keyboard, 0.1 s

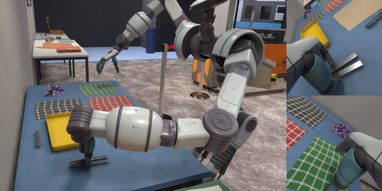R -243 444 1812, 0 100 0, -93 0 -37, 119, tips 21 -14 152, 30 130 154, 6 130 155. L -198 563 829, 0 100 1, 31 1 -95, 21, tips 23 -30 151, 23 -87 149, 9 -56 79. Base. Camera 1433, 1 33 94, 100 -4 0

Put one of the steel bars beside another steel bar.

L> z4 thumb 0 5 1 index 0 -4 1 middle 0 0 1
